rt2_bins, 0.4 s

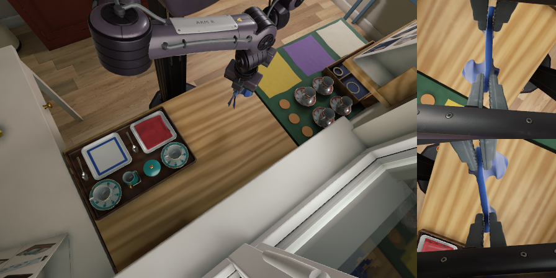R 409 -42 286, -7 18 -98, 93 36 0, 8. L 377 36 286, 7 -19 -98, -94 -35 0, 8. Base. Camera 627 -450 886, -20 30 -93, 63 77 12

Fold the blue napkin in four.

0 128 128 128 128 128 128 245 128 128 128 128 128 128 190 128 128 128
